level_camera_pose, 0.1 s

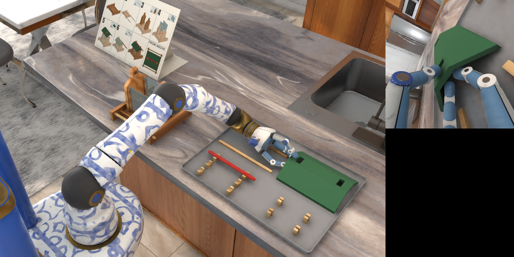R 317 988 944, 73 19 -65, -14 98 13, 21, tips 0 -24 147, 12 7 147, -14 8 147. Base. Camera 1941, 0 67 74, 100 0 0
R579747486573519435486598513021t500500500i500500500m500500500 B500500500

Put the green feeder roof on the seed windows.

R579747486573519435486598513014t500501500i495497500m505498500
